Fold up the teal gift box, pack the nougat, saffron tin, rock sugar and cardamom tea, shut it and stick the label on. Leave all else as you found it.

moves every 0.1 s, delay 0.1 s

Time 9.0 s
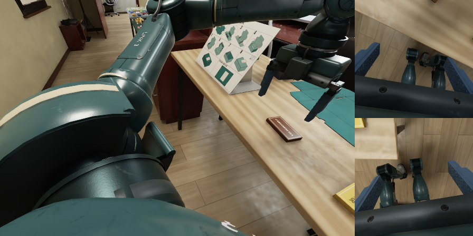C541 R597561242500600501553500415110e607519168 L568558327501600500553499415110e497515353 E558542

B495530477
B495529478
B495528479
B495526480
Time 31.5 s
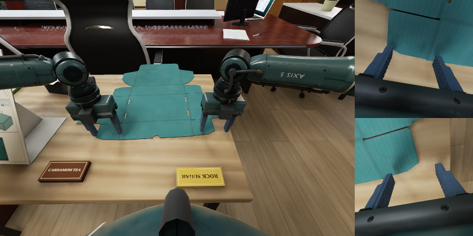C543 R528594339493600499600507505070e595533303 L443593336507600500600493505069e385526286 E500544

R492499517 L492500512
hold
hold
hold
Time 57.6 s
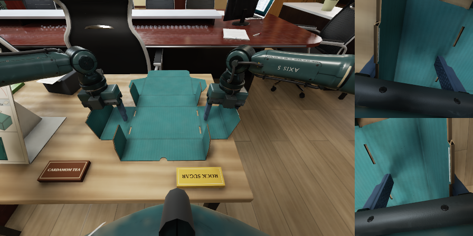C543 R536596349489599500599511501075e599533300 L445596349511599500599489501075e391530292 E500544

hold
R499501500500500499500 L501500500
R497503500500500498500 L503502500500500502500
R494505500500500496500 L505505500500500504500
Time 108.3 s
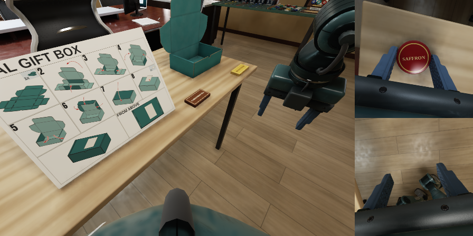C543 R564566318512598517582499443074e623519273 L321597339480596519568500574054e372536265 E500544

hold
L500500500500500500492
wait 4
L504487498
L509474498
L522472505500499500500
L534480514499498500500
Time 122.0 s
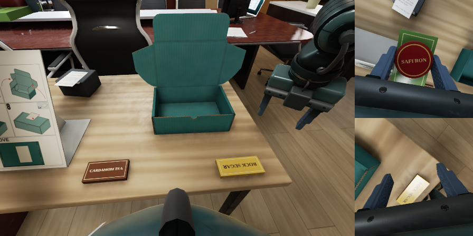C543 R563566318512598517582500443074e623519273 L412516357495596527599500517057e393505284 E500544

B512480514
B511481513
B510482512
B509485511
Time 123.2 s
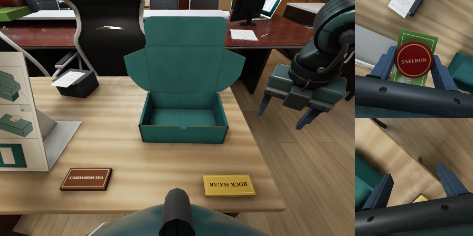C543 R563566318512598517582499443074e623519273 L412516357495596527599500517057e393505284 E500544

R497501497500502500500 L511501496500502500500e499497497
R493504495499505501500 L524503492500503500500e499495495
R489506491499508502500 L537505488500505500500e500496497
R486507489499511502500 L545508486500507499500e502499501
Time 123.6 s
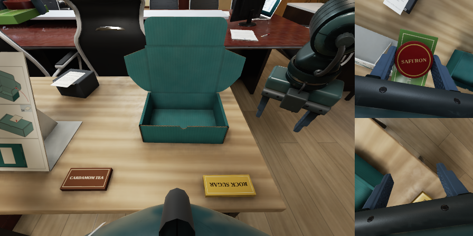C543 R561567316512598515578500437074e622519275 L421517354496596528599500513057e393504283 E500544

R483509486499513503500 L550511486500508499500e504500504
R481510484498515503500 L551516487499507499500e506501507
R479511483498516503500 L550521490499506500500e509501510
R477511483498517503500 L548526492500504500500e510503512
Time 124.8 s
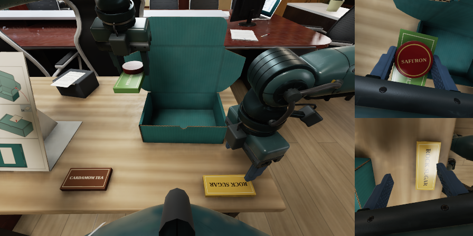C543 R534581296504600502519501402074e607516291 L477553348500596528600501498057e410511300 E500544

R482508487499513503500 L539534505500501499500
R485507490499510502500 L536531506
R490505492499508502500 L528524506
R493503495500505502500 L519515504
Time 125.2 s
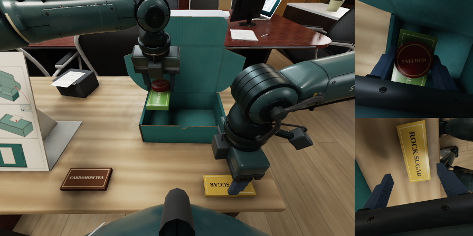C543 R528584291501600500503500400074e601516295 L492566350501596527600500497057e422516307 E500544

R496501497500502501500 L509508502
L503502501
hold
hold
hold
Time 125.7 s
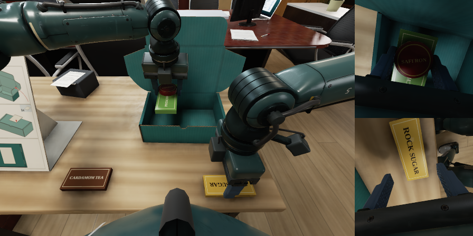C543 R527584291500600500501500400074e601516295 L494568351501596527600500497057e424518308 E500544

hold
R501500500
hold
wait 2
L503510502
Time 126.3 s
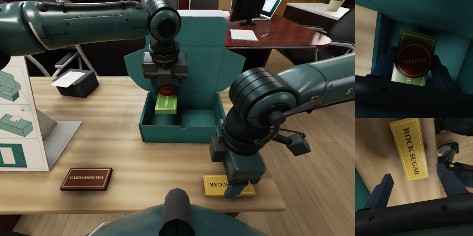C543 R527584291500600500501500400074e601516295 L494568351501596527600500497057e424518308 E500544

L505522504e507507504
R500500500 L506534504
R501502499 L504538503
R505513499 L502540502
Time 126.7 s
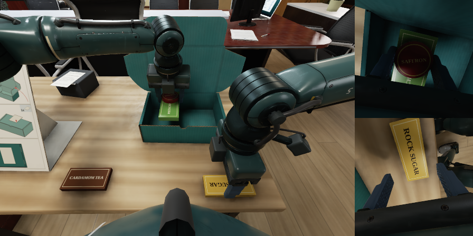C543 R527584290500600500502500400074e601516295 L496581353501596527600500498057e426523310 E500544

R510526499 L501540501
R512530498e508515499 L501532500
R511528498e506514499 L500524499
R506516499e504508499 L500512500
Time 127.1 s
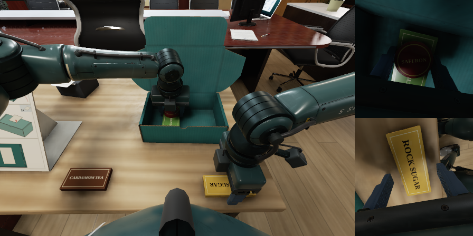C543 R532596290500600500501500400074e604522295 L497595353501596527600500498057e427530311 E500544

R502506499 L500504500
hold
R500500500500500500466 L500500500500500500515
hold
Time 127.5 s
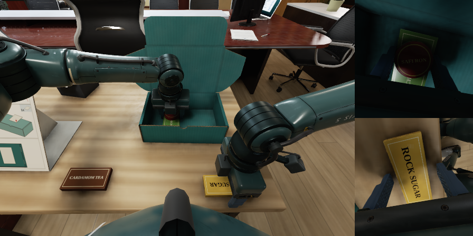C543 R532597290500600500501500400069e605523295 L497596353501596528600500498059e427531311 E500544

hold
hold
hold
hold
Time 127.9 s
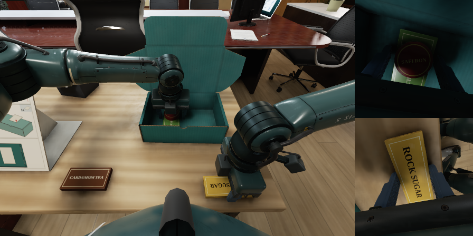C543 R532597290500600500501500400049e605523295 L497596353501596528600500498072e427531311 E500544

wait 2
R500490502500495500500 L500482499e499487498
R500478504500488500500 L499462498
R500465506500482500500 L498445497
R500458508500477500500 L494441495499502501508
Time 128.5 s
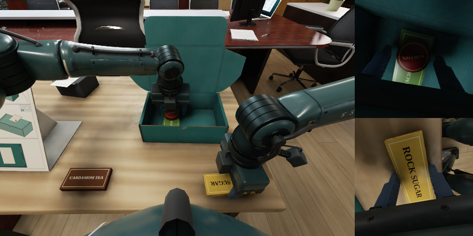C543 R532591291500600500513500401049e606519293 L496585352501596528600500498072e426523310 E500544

R499456511500474500500 L481451489498510502500
R498459515500473500500 L467466483497520503500e464485484
R495468522500473500500 L453484477496527503500e451495479
R493477529500473500500 L445496473495531504500e444504474
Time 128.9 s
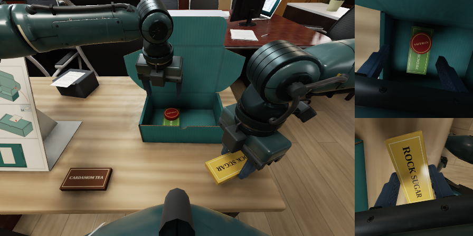C543 R532573296500600500548500412049e606514290 L487567347503597525598502478080e412517303 E500544

R490488537500473500500 L441503470494533505500e444510470
R487495543500474500500 L443505468494533505500e449512467
R486499546500474500500 L449510463494533505500e454514465
R486501547501473500500 L455515458494533505500
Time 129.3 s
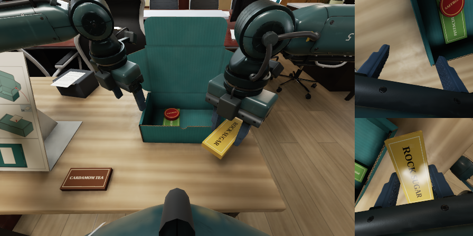C543 R527569312500600499578500437049e599516296 L463568334507598516576505436080e390522290 E500544

R487502547501473500500 L463519451494534505500
R486501548501473500500e474505516 L469523445494534505500
R486501547501474500500e473502514 L472525442495534505500
R487501544501476500500e473504513 L473525443495532505500
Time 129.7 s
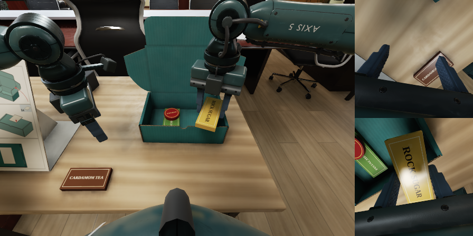C543 R521569332500600499596500472049e589518303 L448576313505600507537504407080e377529274 E500544

R490501534501481500500 L478521452495527504500
R493501524501486500500 L483516463496521503500
R497501512501493500500 L491509480497512502500
hold
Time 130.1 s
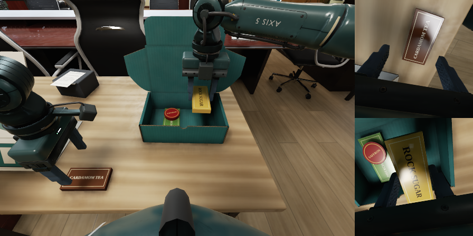C543 R518569345500600500600500497049e582520306 L439584296500600501502501400080e371533263 E500544

L500501499
L500500499500500500500
R500499500
L500500500
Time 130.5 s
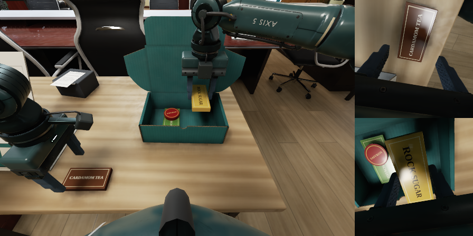C543 R517569345500600500600500497049e582520306 L439584295500600500500500400080e371533263 E500544

R500501500
R500511500
R500523500
R500533500
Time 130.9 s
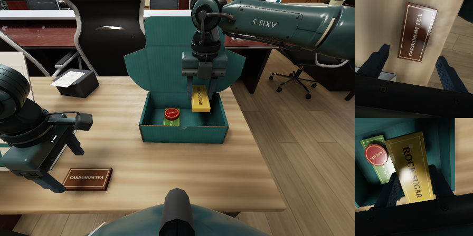C543 R517572346500600500600500497049e582522307 L439584295500600500500500400080e371533263 E500544

R500537499 L500502500
R500539499 L504514500
R500538500 L508526501
R500533500 L509531501
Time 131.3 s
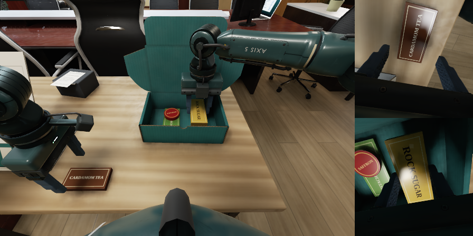C543 R517588345500600500600500497049e583530308 L440588295500600500500500400080e372535265 E500544

R500524500 L508527501
R500512499 L505516500
R500504500
L500500500
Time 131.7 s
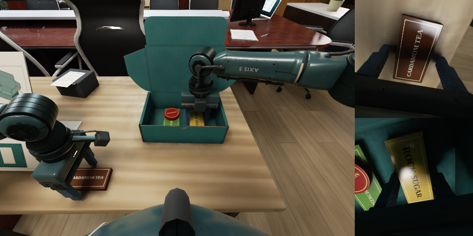C543 R517596345500600500600500497049e583533308 L442597295500600500500500400080e373537268 E500544

R500502500500500500514 L500500500500499500466
Le500496500
L500500500500500500500
hold
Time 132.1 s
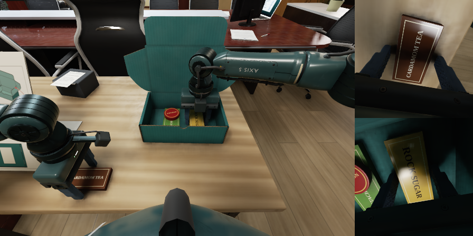C543 R517597345500600500600500497063e583533308 L442597295500600500501500400066e373536268 E500544

hold
hold
hold
hold
R500482500e500488499 L504488502500495500500
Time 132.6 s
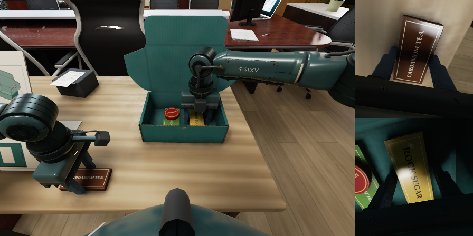C543 R517596345500600500600500497063e583533308 L443597295500600500501500400054e373536268 E500544

R500462500e501477497 L508475504500489500490
R501445500 L513461506500484500500
R503440500500501500477 L518453507500480500500
R509443497498508502500 L524452511500476500500
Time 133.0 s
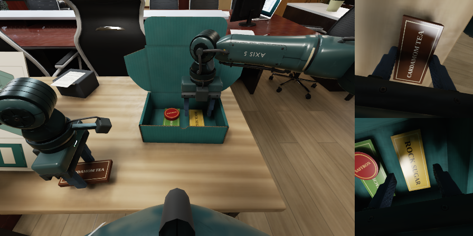C543 R518580345500600500600500497063e583523307 L447585297500600500518500402054e376530274 E500544

R517452494496516504500 L530456516500474500500
R525464491494524505500 L537470523500474500500
R530471489493529506500 L543484529500475501500e541478540
R532476488493531507500 L546495532500476500500e544482537
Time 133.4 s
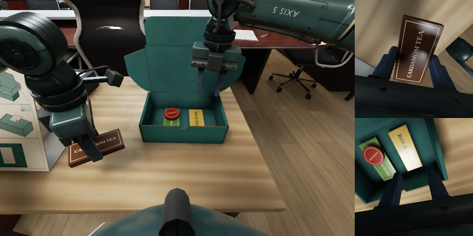C543 R526561342493600495596505471040e592518301 L460569304500600500552500415054e390520289 E500544

R533476488493532508500 L548499534501476500500
R532477489493531507500 L547501534501477500500
R532477493492532507500 L547502535501477500500
R529480502492531507500e521497481 L546502534501477499500
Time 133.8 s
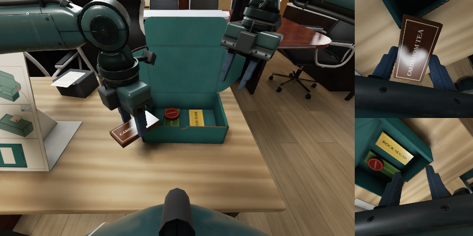C543 R539551337479597492572510431040e606517292 L480568318499600499578500438054e410516302 E500544

R525482513493532507500 L546502534501477499500
R521485525493532507500 L547501535501477500500e552496515
R518487533493532507500 L547501535501477500500e554497511
R515490538493531507500 L545501534502478500500
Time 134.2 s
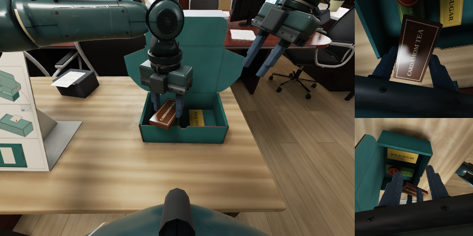C543 R550544344465593494532506405040e609516289 L500569332500600499594500467054e432514308 E500544

R511492540494529507500 L543501532502479500500
R505498540496519504500 L534501526501483500500
R500503535499508501500 L523501518501489499500
R497504521 L510501510501494499500
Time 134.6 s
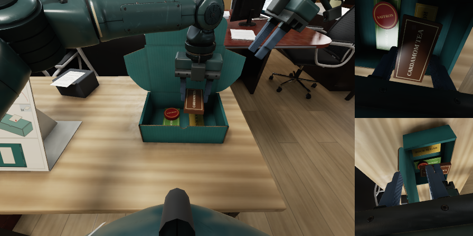C543 R553541361456590500497499400040e602516295 L517569343500600499600500494054e451516309 E500544

R499502508 L503501504
R500500501501499500500
hold
hold
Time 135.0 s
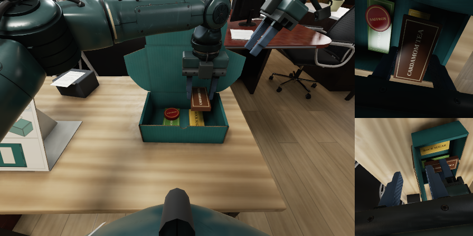C543 R553541364456590501497500400040e600516296 L519569345500600500600500498054e452517310 E500544

hold
hold
L500509500
L500520500
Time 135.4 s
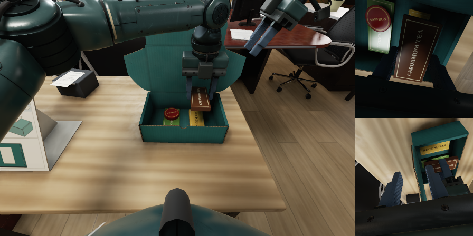C543 R553541364456590501497500400040e600516296 L518570345500600500600500497054e452517310 E500544

L499529500e497510503
L499533500
L500535500
L500535500
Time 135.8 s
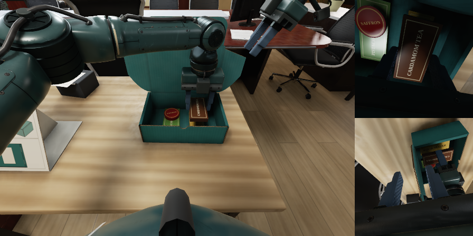C543 R553542364456590501497500400040e600516296 L518584345500600500600500498054e452523311 E500544

L500528500
L500520500500500500514
L500511500
hold
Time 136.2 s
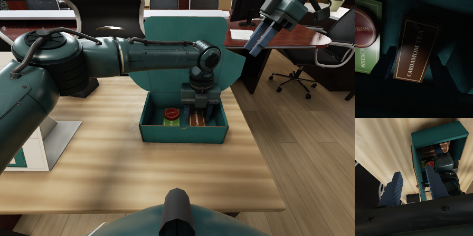C543 R553542364456590501497500400040e600516296 L518593345500600500600500498067e452529312 E500544

hold
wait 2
L500482500
L499463500e498479496
L496447500e497470494
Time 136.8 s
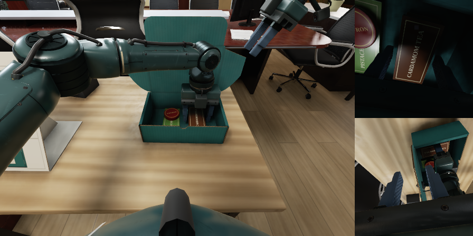C543 R553542364456590501497500400040e600516296 L518588345500600500600500498068e451524311 E500544

L491442499501502500472
R500500500 L480449498503511497500
L468460497506520493500
L458471496508526491500
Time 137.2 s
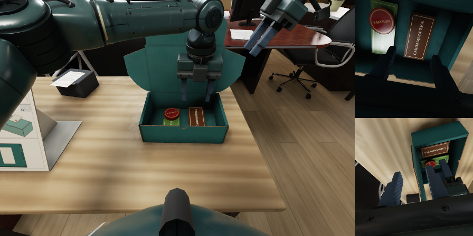C543 R553542364456590501497500400040e600516296 L512566345503600503599497487050e440514309 E500544

L453478494509529491500e430497487
L451480493509531491500e431503482
L450480492509531490500e433509477
L450480492508530490500e438515473
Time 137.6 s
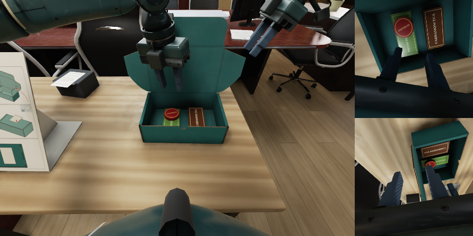C543 R553542364456590501497500400040e600516296 L492556342521597512584489446040e411515302 E500544

L451481493508530490500e447517472
L453482498509530491500
L456484505509530491500
L461489518509530490500
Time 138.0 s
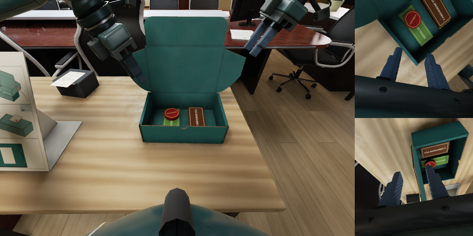C543 R553542364456590501497500400040e600516296 L472548341540591512551489415040e391523291 E500544

L467494531509531490500
L473498542509531491500
L480501545509528492500
L490504543506518494500e527502522
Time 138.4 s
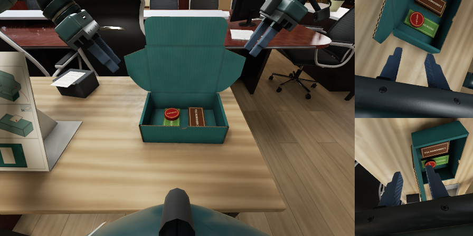C543 R553542364456590501497500400040e600516296 L458545354556583502508497400040e394529295 E500544

L499507535503507498500
L502504521
L502502508
hold
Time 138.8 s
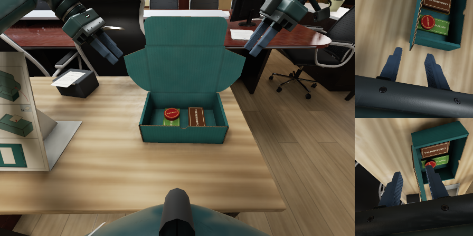C543 R553542364456590501497500400040e600516296 L457547366559581499497501400040e402529300 E500544

hold
hold
hold
Le500496500
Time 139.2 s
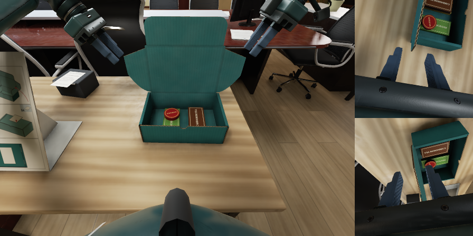C543 R553542364456590501497500400040e600516296 L457547366559581499497501400040e402528300 E500544

L500500501e499490497
Le498486495
Le499485496
Le499486495
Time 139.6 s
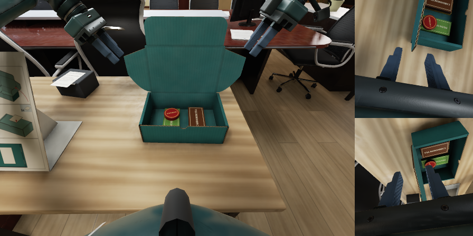C543 R553542364456590501497500400040e600516296 L457547366559581499497501400040e401523299 E500544

L499500500e500485496
Le501486497
hold
hold
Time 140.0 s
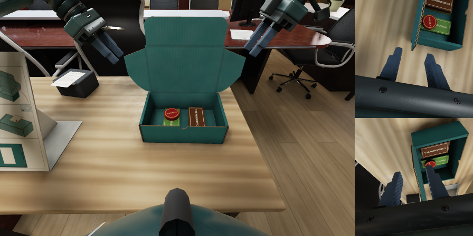C543 R553542364456590501497500400040e600516296 L457547366559581499497501400040e401518298 E500544

hold
R495511498500504500494 L508511499499497500494
R490523497500507500482 L516521498499495500482
R488527498 L518524499499496500500
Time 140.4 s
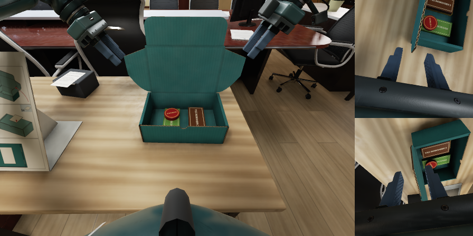C543 R551546364457590503492500400029e603518295 L461552366559581500501500400029e400520298 E500544

R490521500500502500471 L514519500500498500471e501503502
R494512500 L508511500500500500500
L503504500
hold
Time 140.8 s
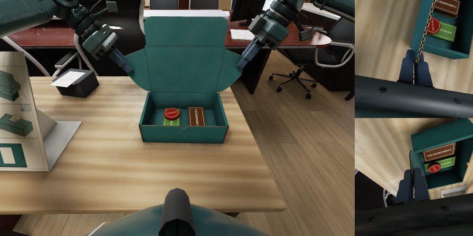C543 R548552364457590504491500400003e603520295 L464557366559581501502500400003e401521298 E500544

R500500500
hold
R500500500500501500500 L500500499500499500500
R499500497500507500500e506495494 L501500497500493500500
R498500494500514500500 L501500493500486500500
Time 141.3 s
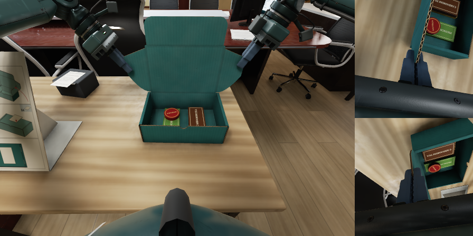C543 R548552363457590505487500401002e604520294 L464557366558581503506500400002e399521297 E500544

R497500490500522500500 L503500488500477500500
R495500488500528500500 L505500486500470500500e477485474
R493500486501533500500 L507500484501466500500e483476473
R491501486501535500500 L509501483501465500500e491472477
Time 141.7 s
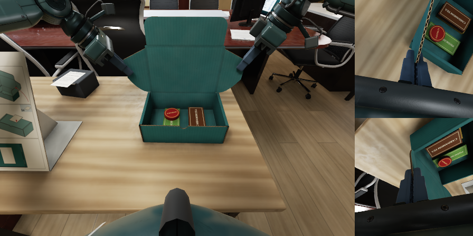C543 R547552358462590522451501413002e612517287 L466557360552581527545500411002e390515287 E500544

R489501486502536500500 L511501484502465500500e500469482
R488501487502534501500 L512501486502468500500
R488501488502531501500 L512501487502470499500
R488502490503531501500 L513502488503469499500e521474502
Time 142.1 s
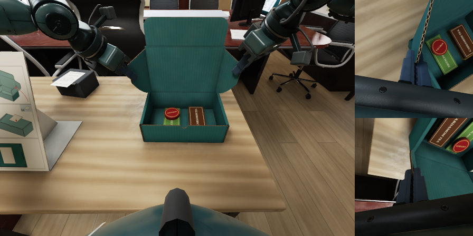C543 R542553353477588541415502447002e613512283 L471557354534579551582502443002e393502281 E500544

R487503491505531502500 L514503490504469499500e522487512
R487503491506531502500 L514504492506470498500e524498521
R487504491507529503500 L514505492507471497500e528498523
R488505491509526503500 L513506493508475497500e533493520
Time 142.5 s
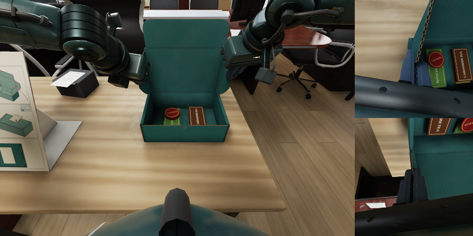C543 R537554349495584554401502489002e607505285 L476559350510573568599501483002e403498288 E500544

R492508490512519503500 L509508492512481497500
R495510488515510502500 L505511491515490498500
R498514486519505500500e495498503 L501514489519496499500
R499517485521502499500e494501506 L500517488521498500500
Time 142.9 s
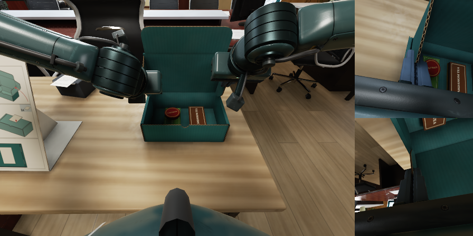C543 R534559344504569572400498507002e603503287 L479563346500556583600498502002e412498294 E500544

R500518486522500498500 L499519489522500500500
R501518488520499498500 L499519492521501501500
R501516491517497497500 L499517494518503502500
R501513494514497497500 L498514495514503502500e510527517
